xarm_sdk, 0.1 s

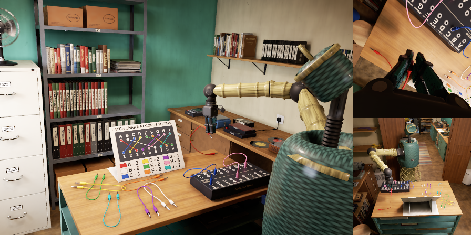R 795 -471 1062, -8 -1 -100, -6 100 -1, 12. Camera -149 907 1575, 64 -72 -26, -74 -67 5
arm.set_servo_cartesian([794.7, -471.4, 1062.3, -179.6, -4.8, -176.4])
arm.set_gripper_position(95)

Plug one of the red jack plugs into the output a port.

arm.set_servo_cartesian([771.3, -433.8, 1058.5, -180.0, 2.6, -187.9])
arm.set_gripper_position(0)
